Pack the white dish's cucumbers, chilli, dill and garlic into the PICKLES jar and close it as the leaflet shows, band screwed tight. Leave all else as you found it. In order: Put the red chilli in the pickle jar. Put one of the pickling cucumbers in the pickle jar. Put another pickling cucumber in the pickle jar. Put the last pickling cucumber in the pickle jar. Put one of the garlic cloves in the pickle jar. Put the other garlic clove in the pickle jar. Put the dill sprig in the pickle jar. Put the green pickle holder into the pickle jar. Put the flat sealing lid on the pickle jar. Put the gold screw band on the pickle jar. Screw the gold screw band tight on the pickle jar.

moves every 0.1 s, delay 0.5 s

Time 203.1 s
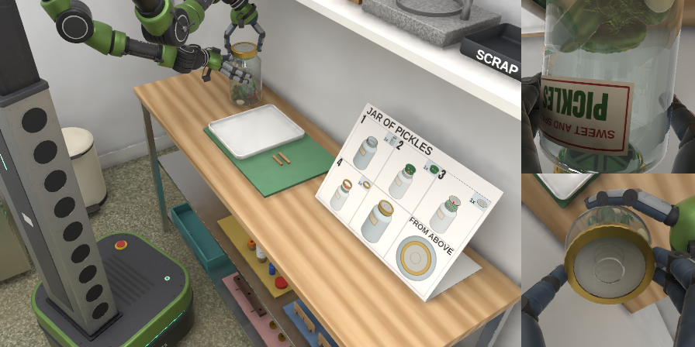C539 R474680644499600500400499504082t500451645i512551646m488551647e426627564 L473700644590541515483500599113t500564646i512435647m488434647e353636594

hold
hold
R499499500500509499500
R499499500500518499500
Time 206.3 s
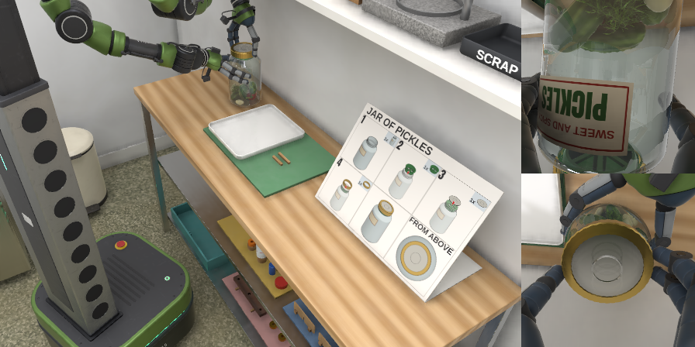C539 R474680644500600500434500575092t500444645i512554647m488553647e431615577 L472701644590541515484500599113t500564646i512434647m488433647e353636594

hold
hold
hold
R499493499 L495498498
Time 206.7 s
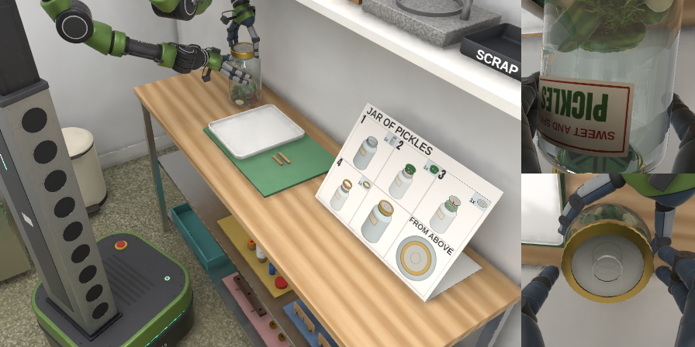C539 R474680644500600500434500575104t500438646i512560647m488559647e431615577 L472701644590541515483500599121t500567645i512430646m488429646e353636594

R499484499 L489495498
R498476499501499496500 L479490496
R496474498500499490500 L469485495
R491477495502498484500 L460482493
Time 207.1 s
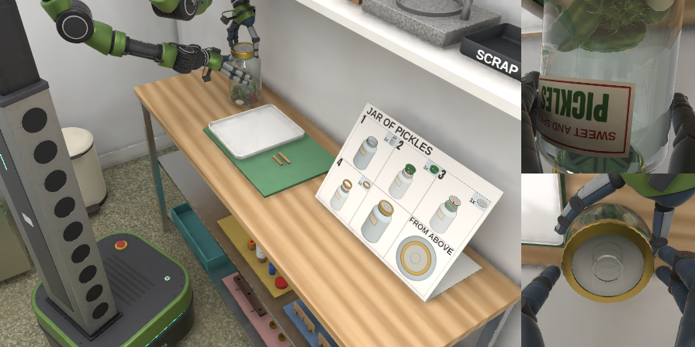C539 R474680644500600500434500575103t500439646i512560647m488559647e431615577 L473700644590541515483500599126t500575645i512426646m488425646e353636594

R486482491504498479500 L455479492
R483488484508498478500 L454478492
R483491476513498479500 L454478492
R487491466518497483500 L454478492
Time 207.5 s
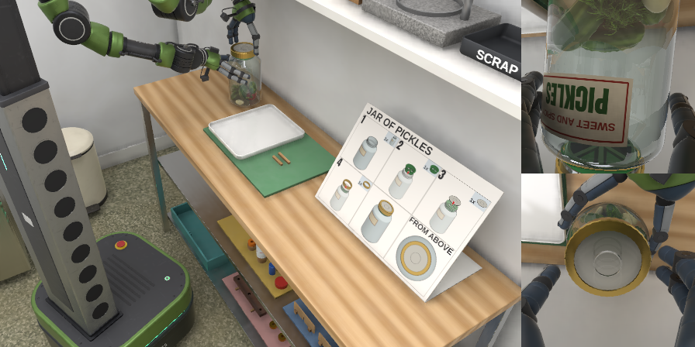C539 R474676644501600500434500575103t500439646i512560647m488559647e431615576 L470700643590541515483500599126t500576645i512426646m488426646e350638592

R492490458521497488500 L455479492
R491488454523497495500 L463482493
R486487455523498503500
R480487460520498508500 L489494497
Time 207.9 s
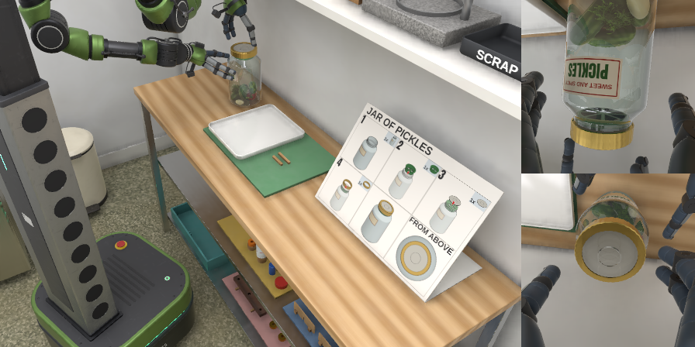C539 R471670642520598504434510574103t500439646i512560647m488559647e423623570 L457694641590541515483500599126t500576645i512426646m488426646e333642587

R478488466516499510500
R483491476511499508500
R489494485
hold
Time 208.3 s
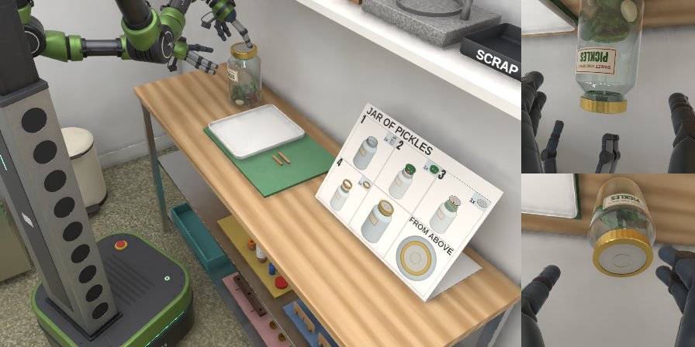C539 R468667632533591525433505574103t500439646i512560647m488559647e416636549 L443688639590541515483500599126t500576645i512426646m488426646e318643582

hold
hold
hold
hold
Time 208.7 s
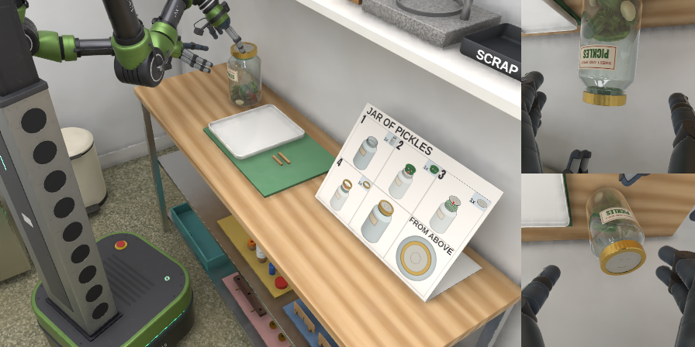C539 R462664621525587543432484572103t500439646i512560647m488559647e412641532 L441686638590541515483500599126t500576645i512426646m488426646e316643581

hold
L500500499
hold
hold
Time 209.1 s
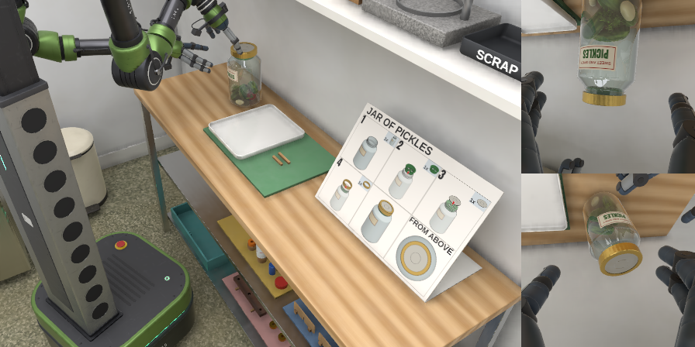C539 R461663619523586545432481571103t500439646i512560647m488559647e412641530 L441686638590541515483500599126t500576645i512426646m488426646e316643581

L500499499
hold
hold
hold
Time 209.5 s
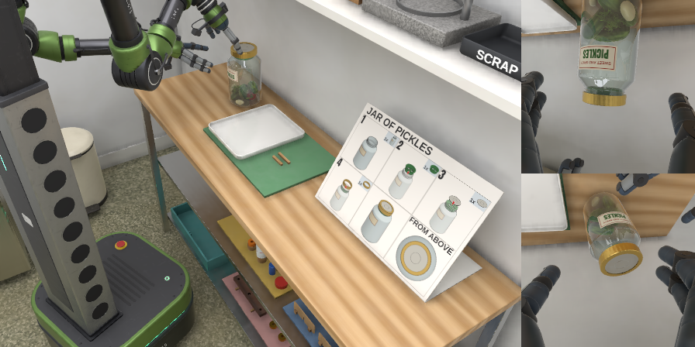C539 R461663619523587545432482571103t500439646i512560647m488559647e412641530 L441686638590541515483500599126t500576645i512426646m488426646e316643581

hold
hold
hold
hold
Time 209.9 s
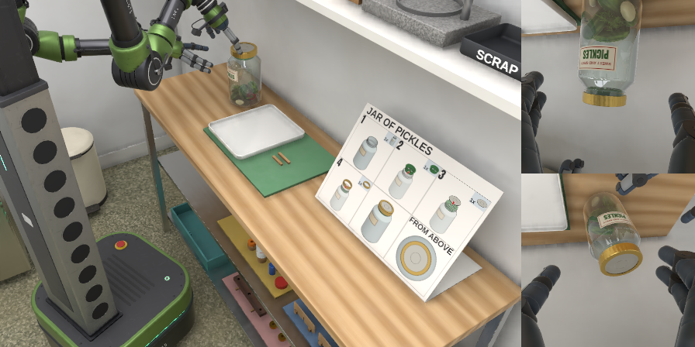C539 R461663619523587544432482571103t500439646i512560647m488559647e412641530 L441686638590541515483500599126t500576645i512426646m488426646e316643581

hold
hold
hold
hold
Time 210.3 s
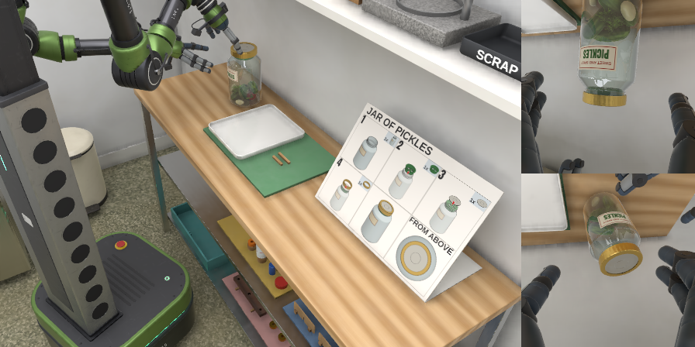C539 R461663619523587544432482571103t500439646i512560647m488559647e412641530 L441686638590541515483500599126t500576645i512426646m488426646e316643581

hold
hold
hold
hold
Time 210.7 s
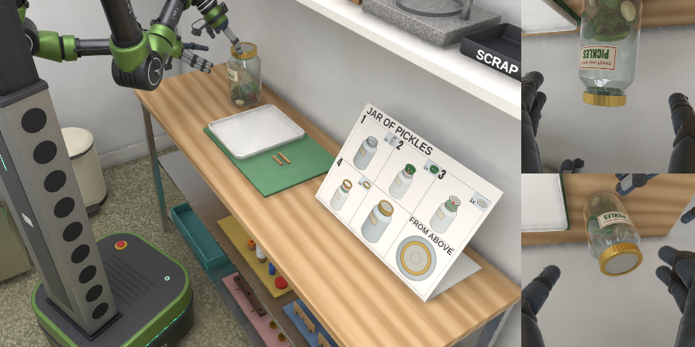C539 R461663619523587544432482571103t500439646i512560647m488559647e412641530 L441686638590541515483500599126t500576645i512426646m488426646e316643581

hold
hold
hold
hold
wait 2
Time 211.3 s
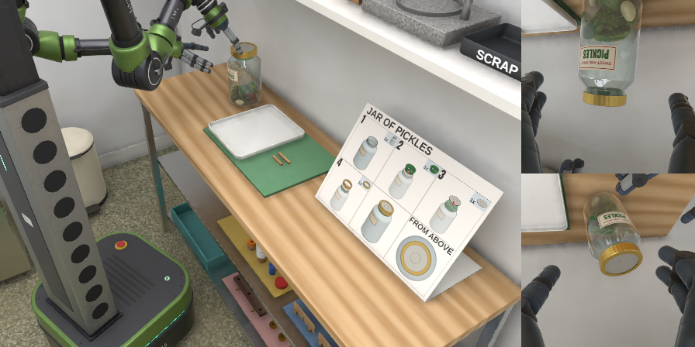C539 R461663619523587544432482571103t500439646i512560647m488559647e412641530 L441686638590541515483500599126t500576645i512426646m488426646e316643581

hold
hold
hold
hold
hold
